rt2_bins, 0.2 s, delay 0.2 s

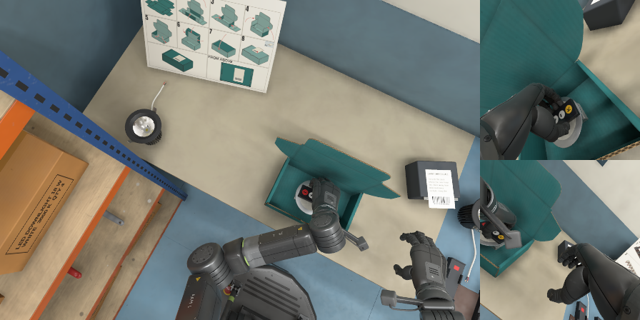R 455 -131 942, 13 2 -99, 98 13 14, 59, tips 15 9 125, 21 84 125, 4 84 125, -12 85 122, -27 87 109. L 515 86 818, 0 14 -99, -100 1 0, 35, tips 15 -23 124, 21 -73 125, 4 -73 125, -12 -69 121, -28 -71 109. Base. Camera 318 263 1762, 21 9 -97, 44 -90 1

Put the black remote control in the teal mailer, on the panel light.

0 128 128 128 128 128 128 96 128 128 128 128 128 128 128 128 128 128 128 128 128 128 128 128 128 128 128 128 128 157 128 133 129 128 124 128 128 125 128 128 126 128 128 127 128 128 128 128
